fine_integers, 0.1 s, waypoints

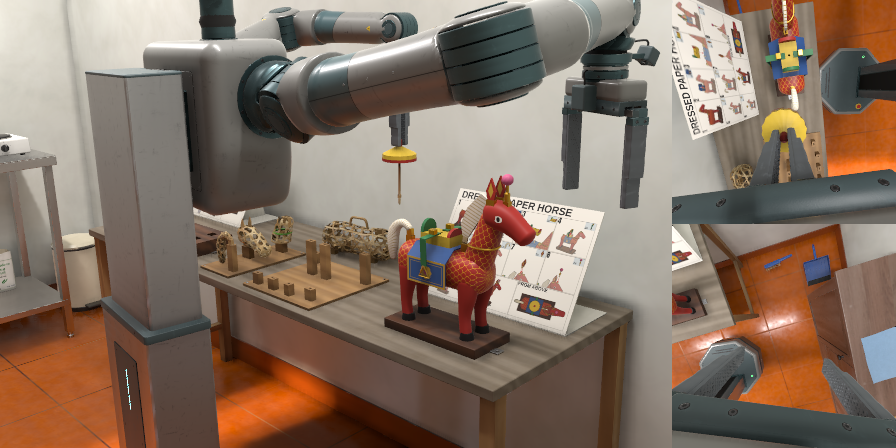R 383 -577 1173, 0 0 -100, -29 -96 0, 128. L 561 107 1156, 0 1 -100, -99 -13 0, 13. Base. Camera -555 -1248 1427, 54 80 -26, 82 -57 -4
38298,-57730,117279,-31066,4666,-10,12800,56137,10690,115592,-23623,20631,50,1303,0,0,0

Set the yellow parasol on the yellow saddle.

38294,-57697,117292,-31105,4439,-28,12800,55158,1291,116747,-23624,20662,33,956,-4,-52,-1
